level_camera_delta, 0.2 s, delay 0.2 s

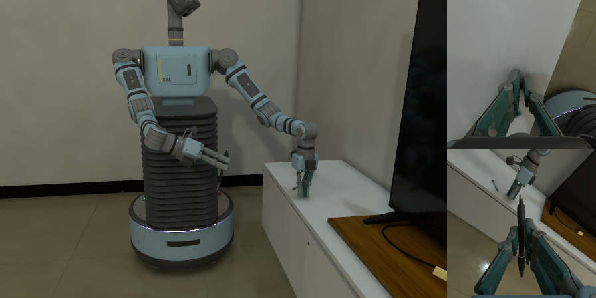R -3 365 1067, 89 43 18, 40 -52 -76, 9. L 294 516 1189, 0 100 1, -94 0 -35, 6. Camera 963, 0 28 96, 100 0 0

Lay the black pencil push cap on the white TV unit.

R500500500500500500491 L499503500500501500514
